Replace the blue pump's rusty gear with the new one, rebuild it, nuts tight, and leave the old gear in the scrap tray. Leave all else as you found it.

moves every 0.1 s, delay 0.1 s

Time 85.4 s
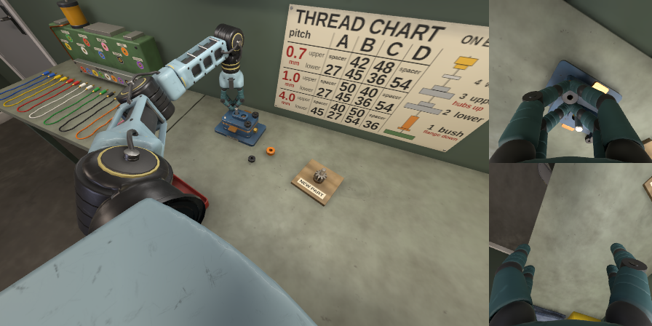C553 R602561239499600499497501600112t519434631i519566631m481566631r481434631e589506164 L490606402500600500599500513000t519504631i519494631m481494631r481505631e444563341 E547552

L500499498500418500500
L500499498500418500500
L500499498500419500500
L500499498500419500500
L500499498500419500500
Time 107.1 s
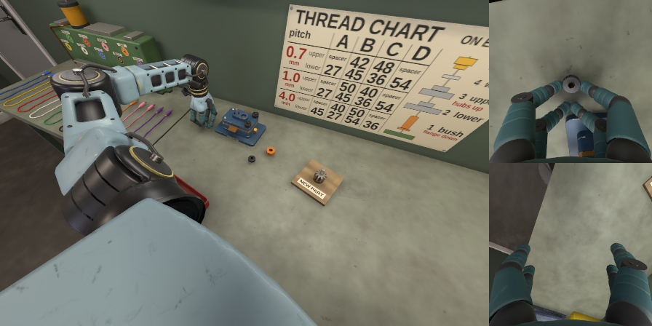C553 R602561239499600499497501600112t519434631i519566631m481566631r481434631e589506164 L462624396500600500557500582024t518521630i519481631m481493631r481508631e423553332 E547552

Lt500507500i500493500m500485500r500515500
Lt500504500i500496500
Lt500499500i500499500m500489500
Lt500496501r500505500
hold
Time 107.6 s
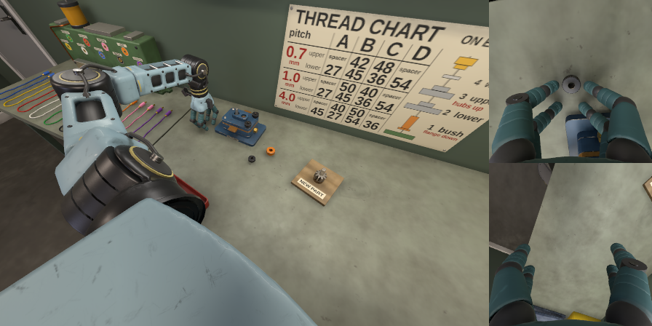C553 R602561239499600499497501600112t519434631i519566631m481566631r481434631e589506164 L462624395500600500557500582032t518524631i519476631m481478631r481522631e423553332 E547552

hold
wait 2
L500489498
L500478498501502500500
L500465499501510500500
L502457498500522500500t500494500i500506500m500505500r500495500
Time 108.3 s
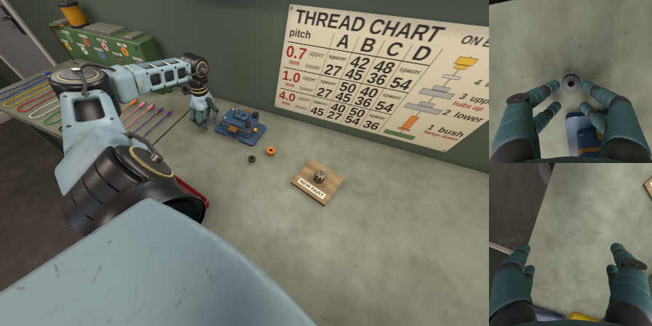C553 R602561239499600499497501600112t519434631i519566631m481566631r481434631e589506164 L462620395500600500558500582030t518523631i519477631m481477631r481523631e422551331 E547552

L506449498500540500500i500510500
L512444497500555500500t500494500i500505500m500505500r500495500
L518448497500566500500t500495500i500505500m500505500r500495500
L523456496500572500500i500504500m500505500r500495500
L527466496500575500500t500497499i500504499m500503499r500497499
